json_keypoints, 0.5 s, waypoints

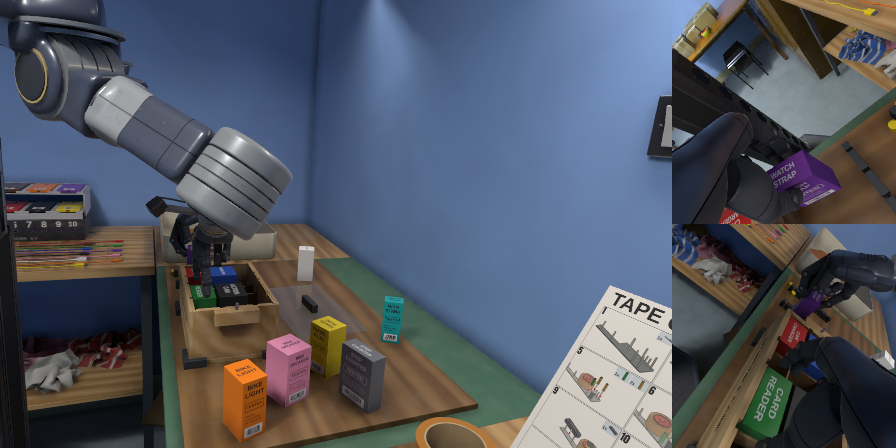R 270 -28 137, 1 -1 -100, 1 100 0, 82, tips 15 -2 124, 24 95 125, 6 95 125, -10 41 65, -22 39 59. L 270 200 135, 0 0 -100, 100 -7 0, 25, tips 15 -26 125, 24 -66 126, 7 -67 125, -10 -40 61, -21 -39 55. Base. Camera 172 -905 462, 38 90 -22, 92 -38 8
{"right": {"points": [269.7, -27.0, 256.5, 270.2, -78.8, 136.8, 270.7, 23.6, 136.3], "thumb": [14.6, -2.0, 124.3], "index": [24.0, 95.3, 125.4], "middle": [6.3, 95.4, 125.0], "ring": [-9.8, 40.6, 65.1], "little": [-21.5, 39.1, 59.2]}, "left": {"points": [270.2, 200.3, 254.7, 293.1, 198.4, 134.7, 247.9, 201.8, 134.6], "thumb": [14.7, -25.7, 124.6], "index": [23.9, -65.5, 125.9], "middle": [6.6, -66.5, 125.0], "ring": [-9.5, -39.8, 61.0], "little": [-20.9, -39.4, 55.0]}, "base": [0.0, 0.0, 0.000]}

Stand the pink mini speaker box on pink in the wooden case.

{"right": {"points": [312.2, -116.4, 288.7, 320.4, -167.5, 168.9, 305.1, -66.3, 168.5], "thumb": [14.7, -1.9, 124.4], "index": [24.0, 95.5, 125.3], "middle": [6.3, 94.7, 125.0], "ring": [-9.8, 40.6, 65.3], "little": [-21.3, 39.1, 59.3]}, "left": {"points": [288.0, 177.3, 355.3, 304.1, 176.7, 235.5, 273.8, 178.6, 235.2], "thumb": [16.0, -38.4, 121.8], "index": [22.9, -58.6, 124.0], "middle": [6.4, -61.1, 123.2], "ring": [-9.5, -39.8, 57.6], "little": [-21.1, -40.5, 52.7]}}
